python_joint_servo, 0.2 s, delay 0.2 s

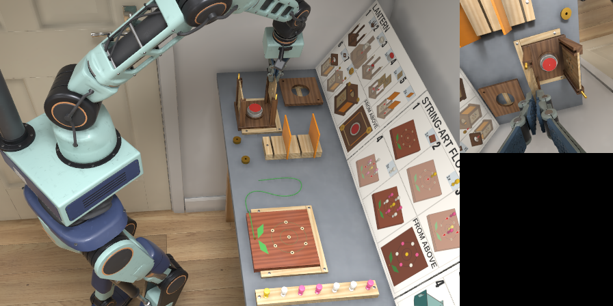R joints 49 43 43 95 -17 45 -55, 581 -104 168, 19 23 -95, -77 64 0, 3. Torso joints 404. Base. Camera -308 -749 1061, 49 44 -75, 69 -72 3
arm.servo_j([0.855, 0.750, 0.756, 1.653, -0.297, 0.785, -0.954])
arm.gripper.move(0.003)
torso.move(0.404)
base.move(0.000, 0.000, 0.000)

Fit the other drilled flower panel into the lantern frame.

arm.servo_j([0.823, 0.819, 0.704, 1.676, -0.335, 0.690, -0.948])
arm.gripper.move(0.000)
